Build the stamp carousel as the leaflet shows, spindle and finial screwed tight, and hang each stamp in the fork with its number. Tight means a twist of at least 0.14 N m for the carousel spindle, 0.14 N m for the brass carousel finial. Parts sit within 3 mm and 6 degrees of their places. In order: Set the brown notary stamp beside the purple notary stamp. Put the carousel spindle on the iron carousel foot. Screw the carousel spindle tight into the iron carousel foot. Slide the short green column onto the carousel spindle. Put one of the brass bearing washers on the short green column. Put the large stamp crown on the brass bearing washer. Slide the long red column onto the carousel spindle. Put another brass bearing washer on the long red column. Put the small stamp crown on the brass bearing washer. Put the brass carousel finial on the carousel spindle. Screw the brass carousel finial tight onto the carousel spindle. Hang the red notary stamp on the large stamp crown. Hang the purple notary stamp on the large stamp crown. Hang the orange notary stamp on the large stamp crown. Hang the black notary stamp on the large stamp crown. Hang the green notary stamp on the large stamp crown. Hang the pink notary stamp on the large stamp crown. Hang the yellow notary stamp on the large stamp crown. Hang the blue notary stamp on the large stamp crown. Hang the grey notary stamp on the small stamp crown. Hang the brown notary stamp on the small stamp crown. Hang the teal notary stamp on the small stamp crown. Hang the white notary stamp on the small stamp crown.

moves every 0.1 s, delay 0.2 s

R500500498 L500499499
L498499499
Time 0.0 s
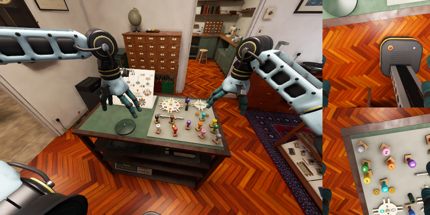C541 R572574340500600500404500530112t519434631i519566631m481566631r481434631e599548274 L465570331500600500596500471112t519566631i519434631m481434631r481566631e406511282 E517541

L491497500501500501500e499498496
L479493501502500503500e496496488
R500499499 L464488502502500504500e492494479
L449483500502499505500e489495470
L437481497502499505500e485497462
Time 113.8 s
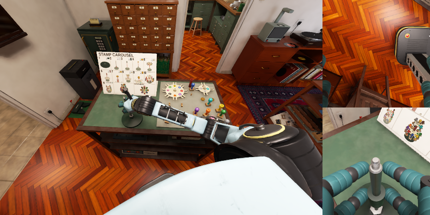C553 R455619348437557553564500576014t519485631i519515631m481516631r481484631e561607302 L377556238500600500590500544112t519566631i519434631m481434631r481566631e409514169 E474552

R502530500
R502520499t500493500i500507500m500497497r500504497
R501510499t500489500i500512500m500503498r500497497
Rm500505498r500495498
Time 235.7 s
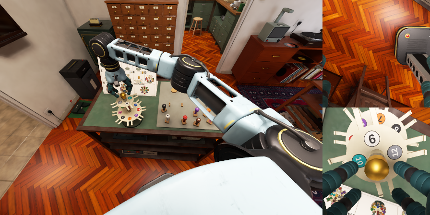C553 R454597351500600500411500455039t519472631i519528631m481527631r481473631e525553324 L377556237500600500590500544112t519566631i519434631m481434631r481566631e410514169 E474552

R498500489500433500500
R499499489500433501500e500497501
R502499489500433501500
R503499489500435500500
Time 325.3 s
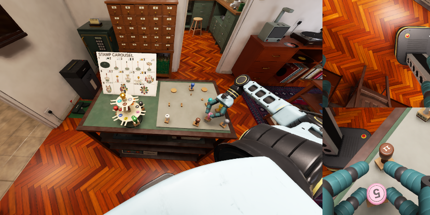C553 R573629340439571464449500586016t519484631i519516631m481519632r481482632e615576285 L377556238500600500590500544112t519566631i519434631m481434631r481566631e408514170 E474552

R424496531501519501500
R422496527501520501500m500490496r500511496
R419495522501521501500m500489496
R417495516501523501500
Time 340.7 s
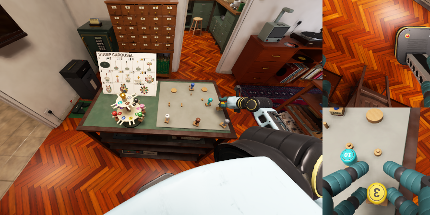C553 R602628364487570570598500518016t519484631i519516631m481519632r481482632e608592249 L377556238500600500590500544112t519566631i519434631m481434631r481566631e408514170 E474552

R454454521500516500500
R441458524500519500500m500490497r500508497
R433463520500519500500
R427468511501516501500m500489496r500509496e504484567
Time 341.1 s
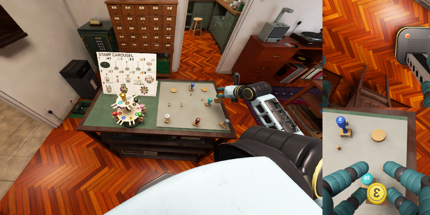C553 R592612369496571571600499506016t519484631i519516631m481519632r481482632e611590256 L377556238500600500590500544112t519566631i519434631m481434631r481566631e408514170 E474552

R424474501501512501500r500510496
R423481493501509501500m500489496e495474567
R425488486m500488496r500511496e479494560
R425493480e463513553
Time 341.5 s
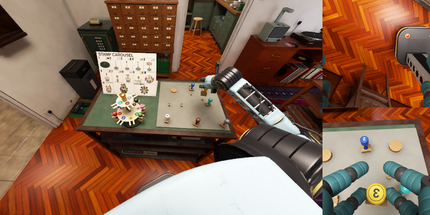C553 R567602372509570570599500488016t519484631i519516631m481518632r481482632e613586277 L377556238500600500590500544112t519566631i519434631m481434631r481566631e409514169 E474552

R424497475500499501500r500512496
R423500471499496501500m500488496
R423503468499493501500m500487495
R425507464499491501500r500513495e443527523
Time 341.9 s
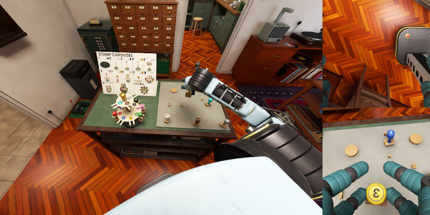C553 R542600366512570571599499484016t519484631i519516631m481518632r481482632e603587297 L377556238500600500590500544112t519566631i519434631m481434631r481566631e409514169 E474552

R427510460500489501500m500486495e446524515
R430513458500487501500r500514495e445529501
R433517455499486501500e443538483
R436520453499484501500m500486495e444542467
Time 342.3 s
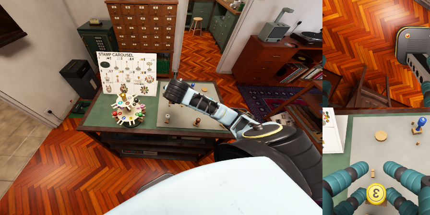C553 R517602354506570571600499493016t519484631i519516631m481518631r481482631e584597306 L377556238500600500590500544112t519566631i519434631m481434631r481566631e409514169 E474552

R440522450499483501500m500485495r500515495e450541453
R443523448500482501500e458536444
R447525447500481501500e468529440
R449527446500480501500r500516494e480519452
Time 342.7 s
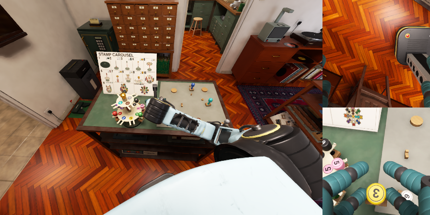C553 R495609338492571570599499511016t519484631i519516631m481518631r481482631e565610297 L377556238500600500590500544112t519566631i519434631m481434631r481566631e409514169 E474552

R451528450500479501500m500484494
R452528457500479501500r500517494
R458524476500482501500
R467516499500488501500m500483494
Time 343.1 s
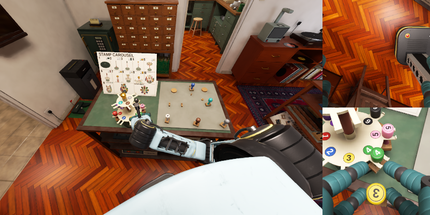C553 R476618321477570567594499533016t519484631i519516631m481518631r481482631e556618281 L377556238500600500590500544112t519566631i519434631m481434631r481566631e409514170 E474552

R480508513r500518493
R491503513499497501500
Re499498507
Rm500482493r500519493
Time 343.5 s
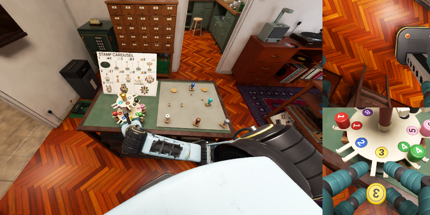C553 R465624319468570564589499545016t519484631i519516631m481518631r481482631e552618280 L377556238500600500590500544112t519566631i519434631m481434631r481566631e409514170 E474552

hold
hold
Rm500481493r500519492
Rr500520492
hold
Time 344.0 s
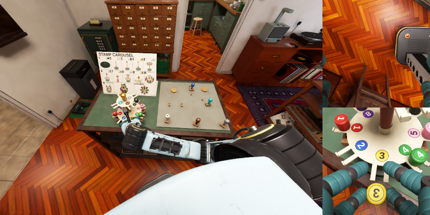C553 R465624320467570563589500546016t519484631i519516631m481518632r481482631e552618281 L377556238500600500590500544112t519566631i519434631m481434631r481566631e409514170 E474552

R502499500m500480492
hold
Rr500521492
hold
Rm500479492r500521491
Rm500479491
R501500500r500522491
R500500506m500478491
R498501512500499500500
R496501516r500522490
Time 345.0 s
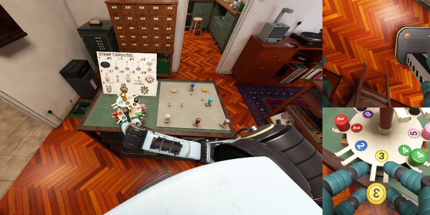C553 R465624321467570563589500546016t519484631i519516631m481518632r481482632e552617282 L377556238500600500590500544112t519566631i519434631m481434631r481566631e409514170 E474552

R495500518m500477490r500523490
R495500518
R495499517501500500500
R497500512
